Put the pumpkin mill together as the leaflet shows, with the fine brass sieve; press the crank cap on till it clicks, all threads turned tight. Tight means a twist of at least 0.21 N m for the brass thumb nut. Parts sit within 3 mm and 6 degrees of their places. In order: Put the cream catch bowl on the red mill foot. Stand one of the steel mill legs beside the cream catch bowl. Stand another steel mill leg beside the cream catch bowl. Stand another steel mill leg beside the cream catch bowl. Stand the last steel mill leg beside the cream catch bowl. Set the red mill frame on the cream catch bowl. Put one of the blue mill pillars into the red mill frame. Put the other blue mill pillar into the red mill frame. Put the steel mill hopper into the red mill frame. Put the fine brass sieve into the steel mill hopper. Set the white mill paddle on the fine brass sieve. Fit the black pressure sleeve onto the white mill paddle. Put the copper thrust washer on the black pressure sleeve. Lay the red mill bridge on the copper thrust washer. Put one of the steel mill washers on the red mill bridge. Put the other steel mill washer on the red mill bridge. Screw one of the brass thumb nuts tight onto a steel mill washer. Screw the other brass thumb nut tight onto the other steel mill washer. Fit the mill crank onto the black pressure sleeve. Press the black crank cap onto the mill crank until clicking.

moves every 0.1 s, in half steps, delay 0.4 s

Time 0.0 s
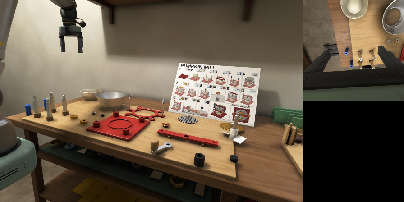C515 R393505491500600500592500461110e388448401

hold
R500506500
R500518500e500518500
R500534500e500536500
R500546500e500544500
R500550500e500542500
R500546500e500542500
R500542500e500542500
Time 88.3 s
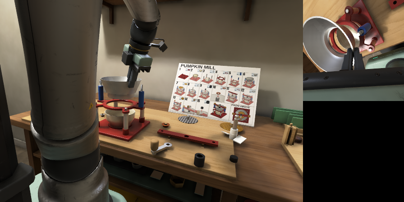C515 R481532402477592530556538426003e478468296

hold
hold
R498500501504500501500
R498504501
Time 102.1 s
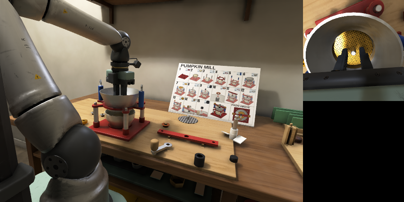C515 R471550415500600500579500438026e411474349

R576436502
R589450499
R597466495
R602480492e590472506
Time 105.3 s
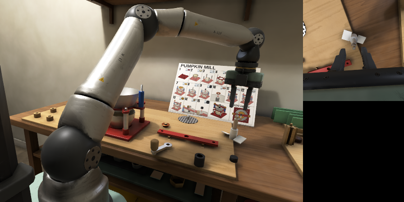C515 R580546399500600500579500438035e491481386

R501548498
R498540499
R498528499
R500518500
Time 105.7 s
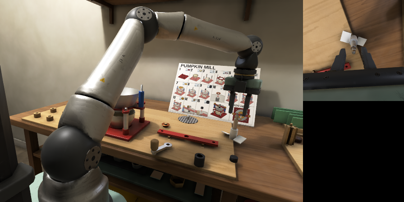C515 R581553399500600499579500439035e492482387

hold
R500502500
R500500500500500500465
hold
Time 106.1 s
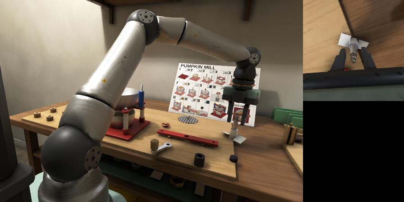C515 R580561399500600499579500439035e492484388

hold
hold
R500498500
R498486501500496500500
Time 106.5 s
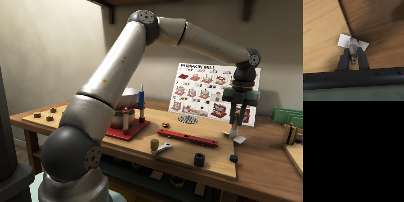C515 R580561399500600499579500439014e493484388

R491470502500492500500
R474456505500488500500e472480490
R454450510500488500500
R431450516500488500500
R418452521500488500500
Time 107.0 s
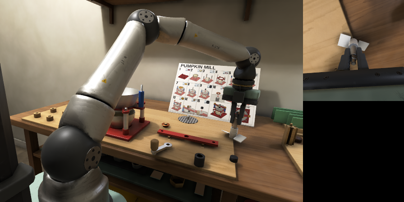C515 R580559399500600500580500440014e492484388

R410456527499486502500
R407458531499486502500e430466460
R408460535500488500500
R407460537500488500500
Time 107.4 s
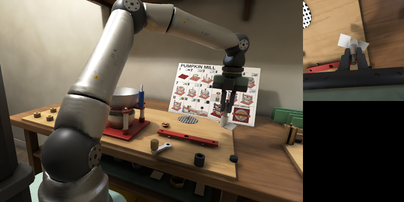C515 R568549402500600500585500448014e483477384

R408460535499488502500
R408458535499488502500
R408458533499488502500
R409458531500486500500e482482437
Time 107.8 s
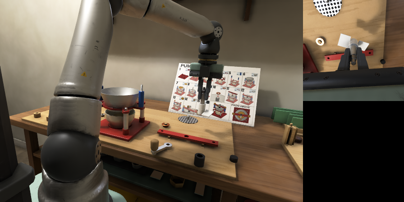C515 R548540409501600500590499457014e467469374

R407458529500486500500
R406458526499488502500
R404460519499488502500
R401462514500488500500
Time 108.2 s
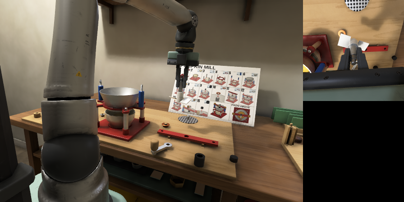C515 R527531416500600500594500466014e460463359

R399468506500488500500
R399476499499488502500
R401490490499486502500
R404504480499486502500
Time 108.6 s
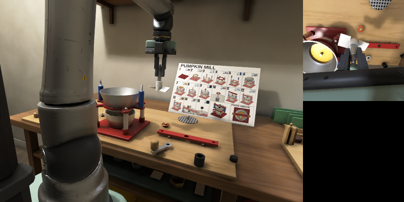C515 R506522421500600499597499475014e462460343

R419520476499488502500
R436536476499488502500
R458546480499488502500
R476546487500488500500e517504492
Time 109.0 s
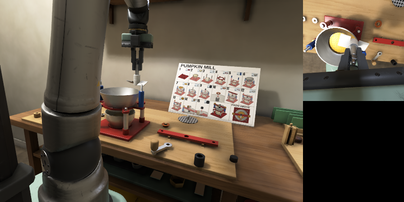C515 R484518420501600500599499485014e473460331

R489540495500490500500
R496528499500494500500
R500514500
hold
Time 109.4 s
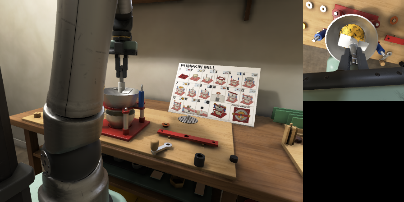C515 R472526415500600499600500494014e478461326

hold
hold
R500502500
R500506500
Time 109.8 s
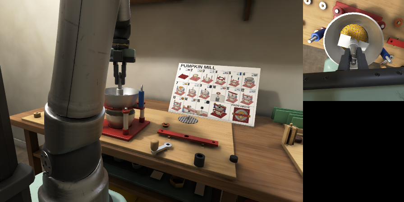C515 R471531415500600499600500498014e479461326

R501508502
R501508502502498501500
R499508502
R500508500
R500510500
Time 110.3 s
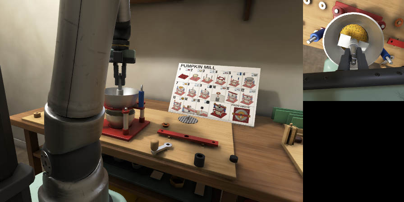C515 R471532415500600499600500498014e479461326

R500510500
R500510500
R500508500
R500508500
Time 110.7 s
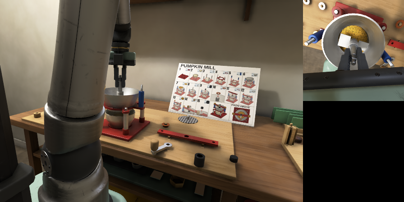C515 R471534415500600500600500499014e479461326

R500510500
R500510500
R500508500
R500508500
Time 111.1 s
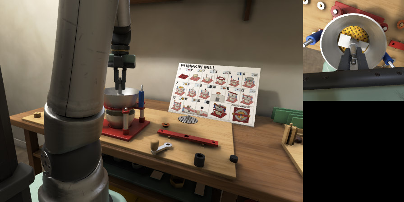C515 R471537415500600500600500499014e479461326

R500508500
R500506500
R500506500
R500500500
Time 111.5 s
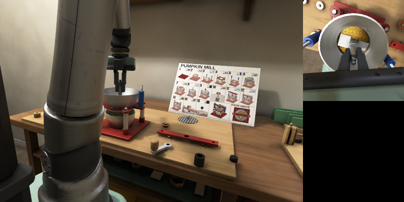C515 R471539415500600500600500499014e478461327

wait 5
R500500500500500500515
hold
hold
hold
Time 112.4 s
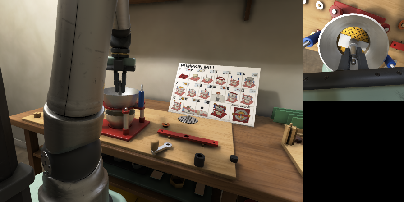C515 R471539415500600500600500499014e478461327

R500498500
R500484500
R500468500
R501454498
R503446497500496500518
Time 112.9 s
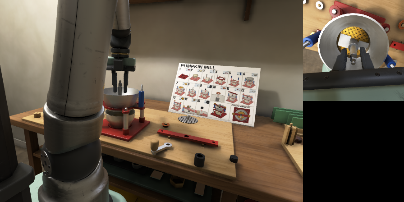C515 R471539415500600500600500499029e478461327

R513446489500488500500
R527454478498480499500
R544466460498478499500e548516461
R558478445500478500500
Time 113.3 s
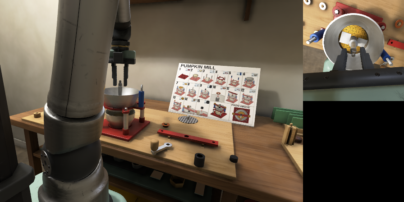C515 R471531415500600500600500499030e479461326

R569496436500478500500
R574512433500478500500e560538433
R575526431500478500500e560544433
R574536433498478499500e551546435
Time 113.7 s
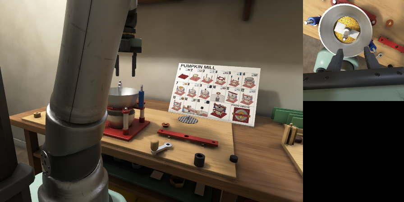C515 R478522408500600500599500514047e485463320

R569544436498476499500e543548439
R569548438500476500500e542552439
R567550437500478500500e539556440
R566552439498478499500e535558441
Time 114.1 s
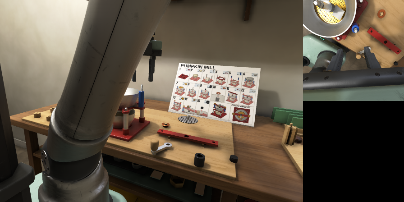C515 R495525394500600501595500530047e499472305

R564554439498478499500e528560443
R564554439501478498500e524564442
R566554441501478498500e521566446
R563556443498478499500e518564451
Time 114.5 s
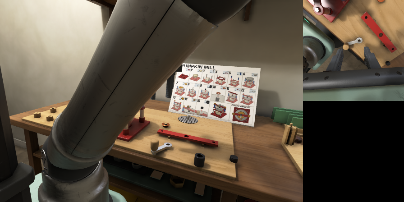C515 R510536380499600500588501547047e509484291

R556556447498478499500e514562456
R550552454501478498500e509558461
R539546465501478498500
R528540474498478499500e499526481
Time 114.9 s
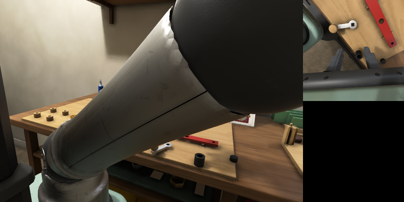C515 R525549367500600500579500561047e515498278

R516534486498484499500e492504490
R505526495500490500500e491494495
R502514501e494494498
hold
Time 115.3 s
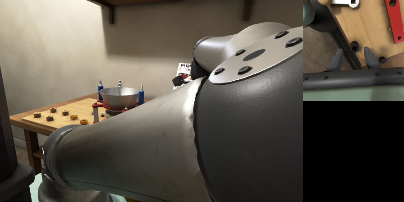C515 R535560357500600500567500574047e517511270

R500500500
hold
R500502500
R500512500501498498500
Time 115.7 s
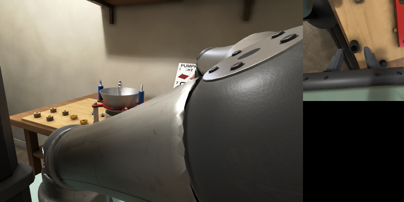C515 R536565356499600500562501578047e516511268

R500524500
R502530501
R502532501
R502526501
R500516500
R500508500
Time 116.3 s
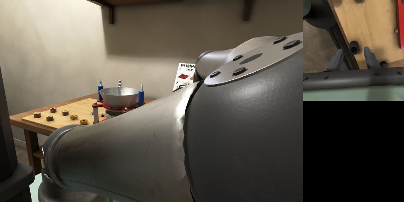C515 R536567356500600500561500579047e516512268

hold
hold
R500500500500500500460
R500500500500500500460
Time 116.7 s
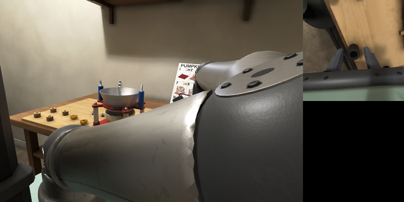C515 R536573356500600500561500579047e517514268

R500500500500500500471
hold
R500498500
R497486503e502500501
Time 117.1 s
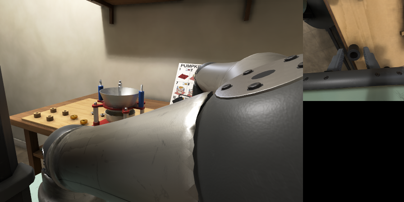C515 R536573356500600500561500579030e517514268

R492472508e501492504
R478460519e500478515
R465452530e501466525
R453444543e503456534
R445438551e503450542
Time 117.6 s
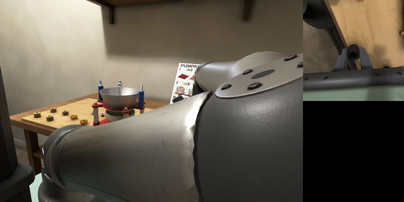C515 R536572356500600500561500579025e517514268

R442434555e501448548
R440432552e499450549
R440432552e496450551
R442432553e492450554
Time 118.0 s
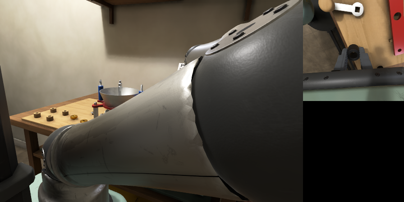C515 R529561363501600500561500579025e517506273

R442432555e489450555
R440434554e486450558
R437436555e482450559
R437438555e475452560
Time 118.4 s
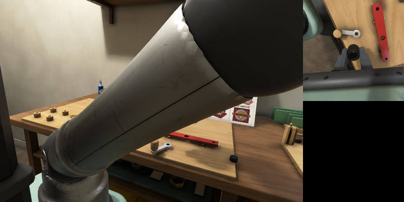C515 R516546374501600500561500579025e517495284

R436444559e471454562
R434450561e468454566
R429460564e461456566
R428470565e455458566
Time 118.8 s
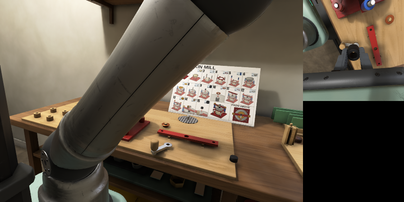C515 R502531386501600500561500579025e513483297

R431484564e454464562
R439496556e454470554
R450510546e459478543
R461520535e469484531
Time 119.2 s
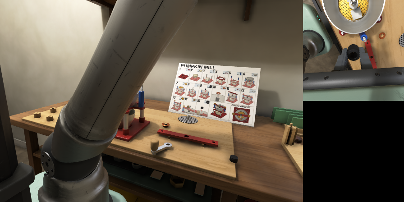C515 R487520400500600500561500579025e505473312

R478524519
R492522508
R499514502
hold
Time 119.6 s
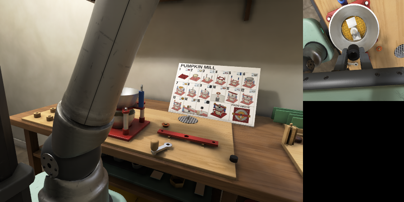C515 R473519412501600500561500579025e495466325

hold
hold
hold
R501502502
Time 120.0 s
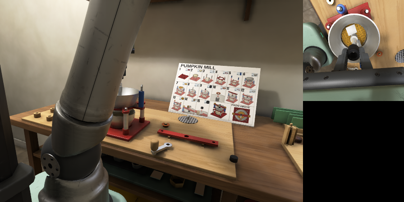C515 R470524415500600500561500579025e492465327

R503506503
R501508502
R500510500
R500510500
R502510501
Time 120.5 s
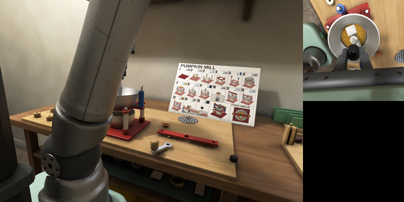C515 R471524415500600500561500579025e492465327

R500510500
R500510500
R500510500
R500510500
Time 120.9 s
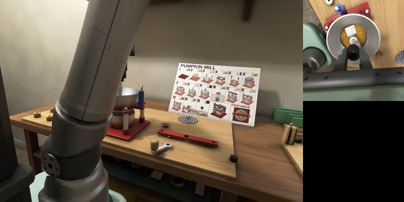C515 R471526415500600500561500579025e492465327

R500510500
R500510500
R500510500
R500510500
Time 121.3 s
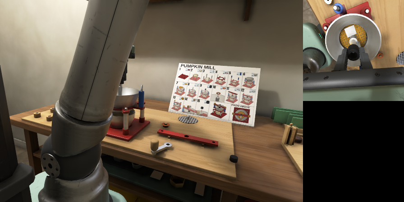C515 R471528415500600500561500579025e492464328

R500510500
R500508500
hold
hold
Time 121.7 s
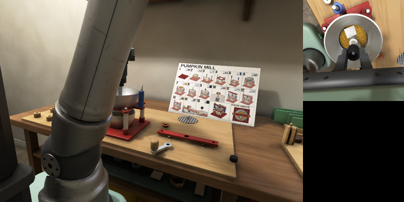C515 R471531415500600500561500579025e492464328

hold
R500506500
R500514500e508502502
R500522500
R500528500
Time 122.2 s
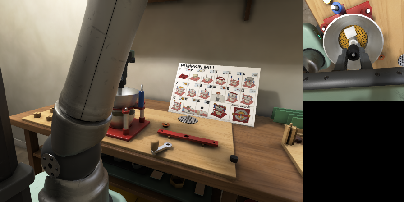C515 R471532415500600500561500579025e491464328

R498528499
R499522502502500501500
R500518500
R502512501
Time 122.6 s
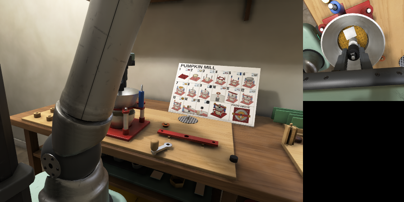C515 R471536415500600500561500579025e492464328

R500506500
R500502500500500500516
hold
R500500500
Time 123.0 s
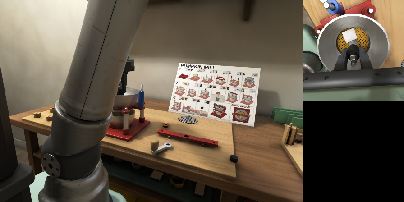C515 R471540415500600501561499579025e491464329

hold
R500498500
R500486500
R500468500500500500513
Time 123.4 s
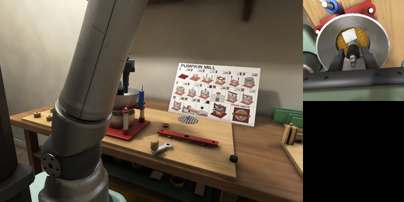C515 R471541415500600501561499579041e491464329

R502450501500498500500
R508440500500496500500e512506495
R522440502500494500500e515506498
R538446504498492499500e513506499
R556462509498492499500e514506502
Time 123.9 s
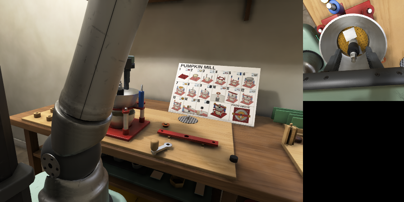C515 R471536416500600501561499579054e491464328

R572480511500492500500
R586500513500492500500
R592520513501494498500
R591540515501494498500e535516509
